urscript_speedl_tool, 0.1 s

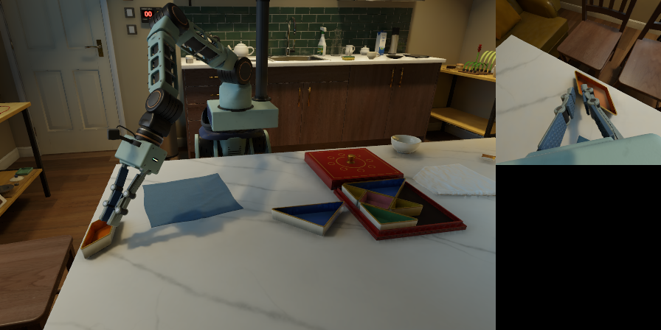R -309 403 646, -39 78 -49, -83 -6 56, 17. Base. Camera 477, 0 40 92, 100 0 0

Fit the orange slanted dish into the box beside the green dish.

speedl(in_tool([0.007, 0.003, 0.121, 0.00, 0.00, 0.00]), a=5)
rq_move(224)
set_base([0.000, 0.000, 0.00])
